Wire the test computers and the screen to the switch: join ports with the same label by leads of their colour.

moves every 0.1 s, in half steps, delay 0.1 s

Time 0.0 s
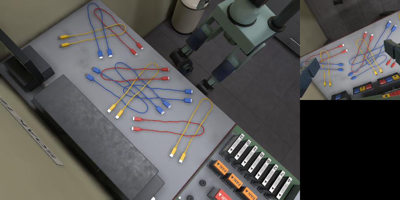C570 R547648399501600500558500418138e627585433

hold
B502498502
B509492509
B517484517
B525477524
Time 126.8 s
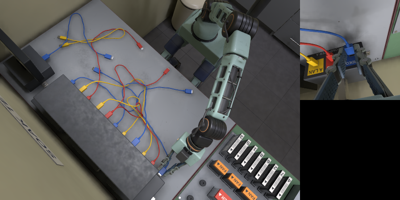C570 R540730260460582459571500430018e593654371

R489500491
R487500487499500502500
R483500482498500503500
R480500479494500506500
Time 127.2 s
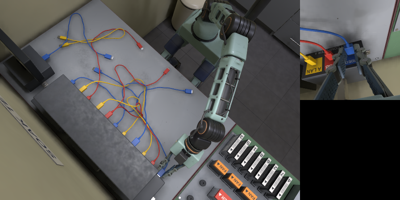C570 R539730258460582460571500430018e592656369

R477500477
R479500481
R481500482
R486500486
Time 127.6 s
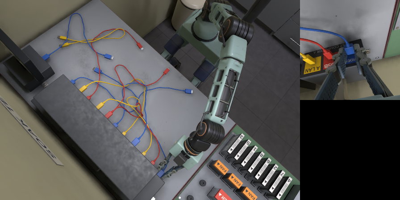C570 R538730257460582460571501430018e591657368

R491500492496500502500
R493500496
R497500498497500501500
R497500501
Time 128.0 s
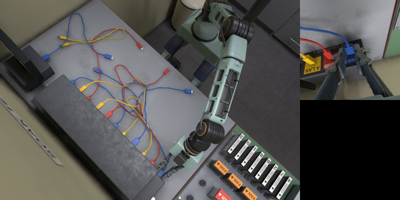C570 R538730257460582460571500430018e591656368

hold
hold
R497500498502500501511
hold
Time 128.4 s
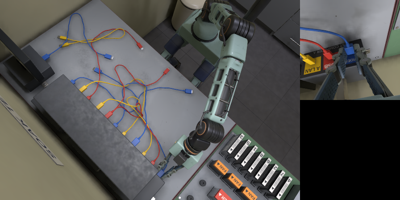C570 R538730257460582459571500430018e591656369

R500500500
hold
R502498501
R504494505
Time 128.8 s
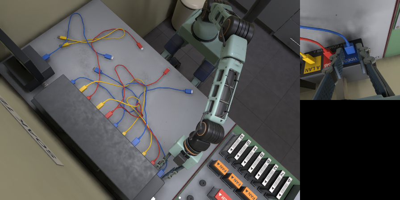C570 R537729257459582460571500430030e591656368

R511482509498502499500
R518464519498508499500
R526450529500516500496
R524452543500528500500
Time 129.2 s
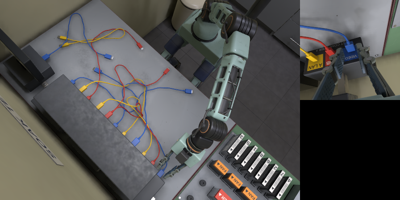C570 R540725260459582460569500428030e593653371

R517460554501540498500
R506476567501550498500
R498490571502558501500
R496496574502560501500
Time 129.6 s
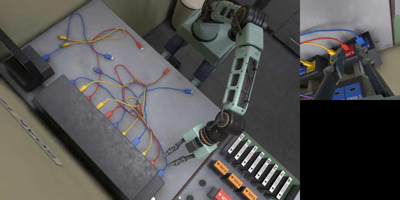C570 R543717271450582472547499412026e601649375

R496496574502560501500
R494496573501560498500
R496498572501560498500
R496498574503560499500
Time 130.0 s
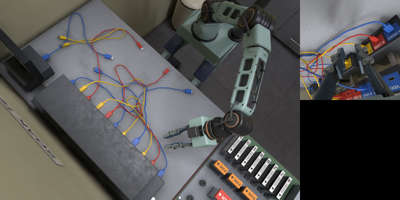C570 R542715289443582500499499400026e607651373

R498498575503560499500
R498498575502560501500
R496498574500560500500
R497496573501560498500
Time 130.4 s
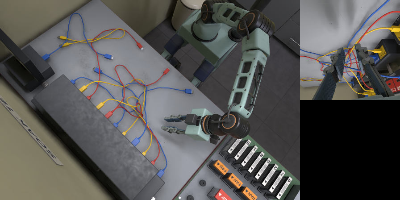C570 R542715303447582522460499408026e607653371

R496498574501560498500
R498498575501560498500
R499496574501560498500
R497496573503560499500
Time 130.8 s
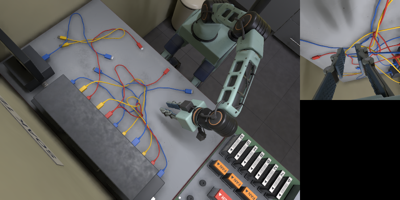C570 R542714319462582543425499434026e603653370

R497496573503560499500
R500496572501558498500e481494507
R499496574500560500500
R499496574500560500500
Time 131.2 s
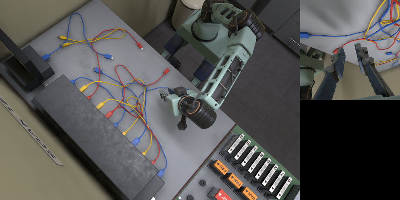C570 R541713335485582555404500474026e599652371

R498494571501558498500
R498494571501558498500
R498498568500558500500
R502504569500554500500
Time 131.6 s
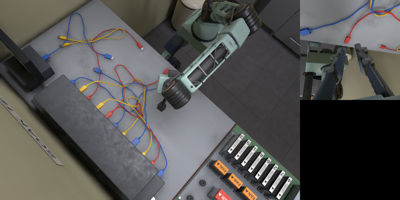C570 R541712351510582556402500518026e594648375

R507514562501546498500
R512530551501534498500
R517542540500522500500
R516538527502512501500
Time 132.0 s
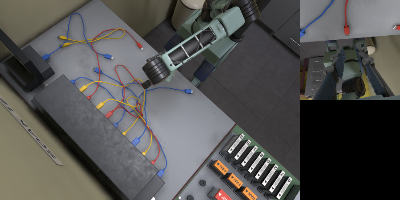C570 R543716366531582548415501553026e593643382

R511526517502506501500
R504514508500502500500
hold
hold
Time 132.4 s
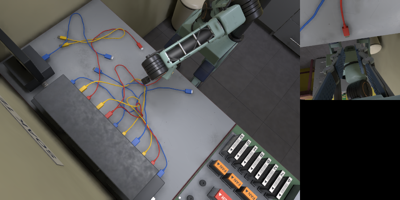C570 R545721369533582547418500557026e594643382

hold
R501514498500500500503
R501528498
R503544499
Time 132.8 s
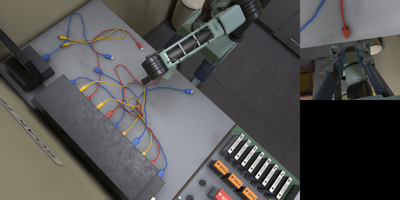C570 R545723369533582547418500557029e594643382

R503554499499498502500
R500550500
R500538500
R500526500500500500500
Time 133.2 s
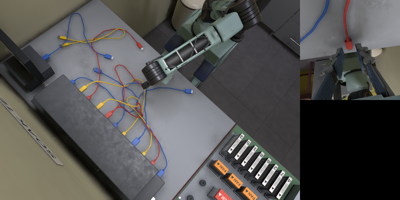C570 R545734369532582547417500556029e593645379

R500514500
R500506500
R500502500
R500502500500500500471
hold
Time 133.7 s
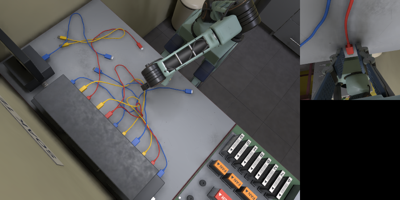C570 R545737369532582548417500556029e593647377

hold
hold
hold
hold
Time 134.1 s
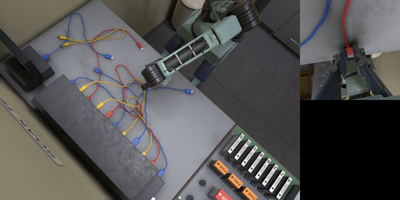C570 R545737369532582548417500556015e593647377

hold
hold
R497490493500498500500
R492480487500494500500
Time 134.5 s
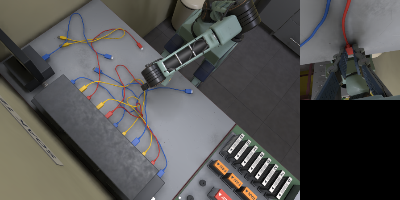C570 R545737369532582548417500556014e593647377

R484464480500488500500
R480452472500482500500
R479452467500472500500
R478456464500462500500
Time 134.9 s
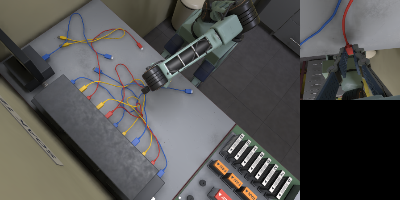C570 R542728364526582551411500546014e593647377

R481466461500452500500
R482472462500446500500
R482476462502444501500
R483476460502442501500
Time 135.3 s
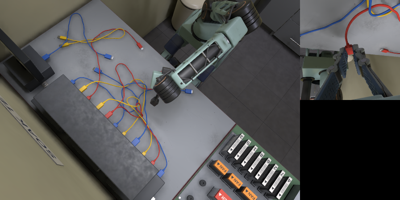C570 R538721355507582557401500512014e594648376

R483478460500442500500
R482476462500444500500
R482476462499444502500
R483478460499442502500
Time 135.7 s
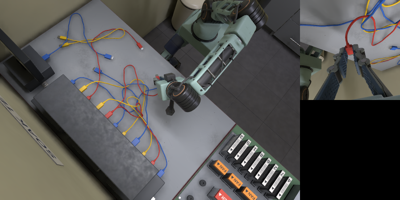C570 R534716347482582555405500468014e598646377

R485476461500444500500
R483476460500444500500
R483476460500442500500
R483476460499442502500
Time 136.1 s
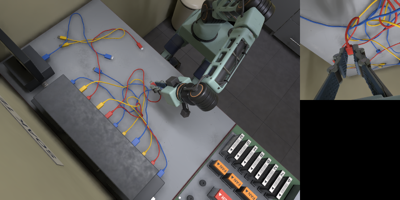C570 R530711338461582542427500432014e602642382

R483476460499444502500
R483476460500444500500
R483476460500444500500
R484476458498444499500
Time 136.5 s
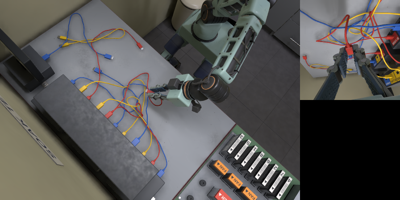C570 R526705328445582519468501405014e604635392

R485476461498444499500
R485476461500444500500
R484474458499444502500
R484476458499444502500
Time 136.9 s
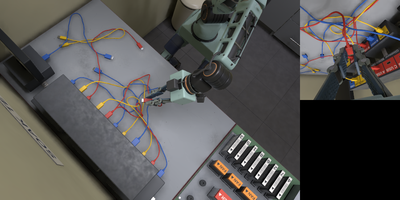C570 R523700320443582498505501400014e602632399

R486476460500442500500
R485476461500444500500
R480480458500446500500
R475488455498450499500
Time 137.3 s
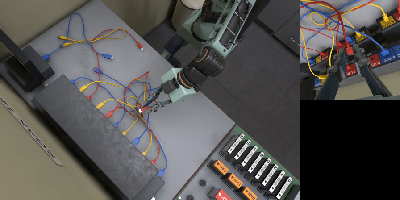C570 R520695311448582474545501411014e598629406

R466504451498460499500
R457514450499470502500
R456522451499480502500
R462520460499486502500
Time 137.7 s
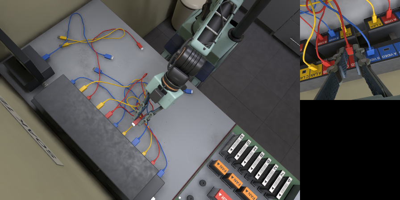C570 R512696300458582461568500427014e590631402

R474514473
R487508487
R496502495
R498500499500500500500
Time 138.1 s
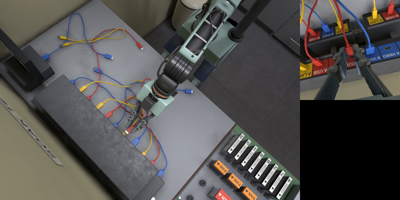C570 R507699295459582459571500430014e586635396

hold
hold
R495500497
R491500492501500498500
R489500488
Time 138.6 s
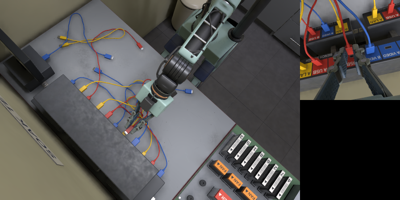C570 R506699294460582459571500430014e584636395

R491500489
R491500489
R489500491
R486500486498500503500
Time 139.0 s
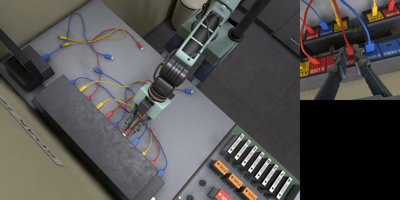C570 R505699293460583460571500430014e583637393

R481502482
R477502477494500506500
R473502475493500507500
R478502478
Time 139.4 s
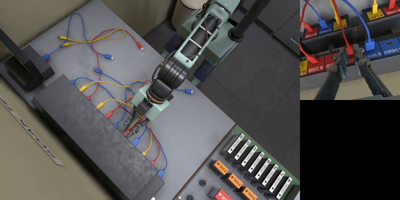C570 R503699292460582460571500430015e582639391

R480502479
R484502484494500506500
R489500491495500504500
R493500493496500502500
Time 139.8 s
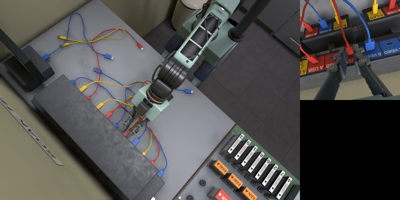C570 R503699292460582460571501430014e582639391

R497500498497500501500
hold
hold
R500500500500500500500
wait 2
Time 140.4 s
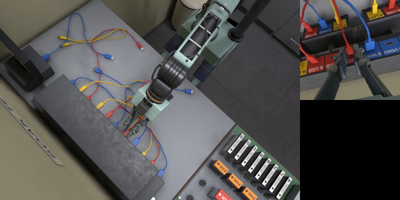C570 R503699292460582460571500430014e582638392

hold
R500500500500500500511
hold
hold
hold
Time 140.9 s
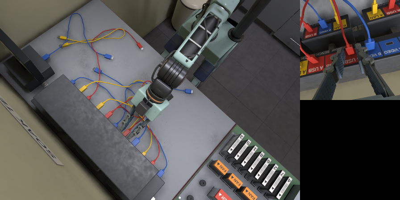C570 R503699292460582460571500430026e582638392

hold
R502494501
R504488505
R512472515500502500500
R519460525500506500500
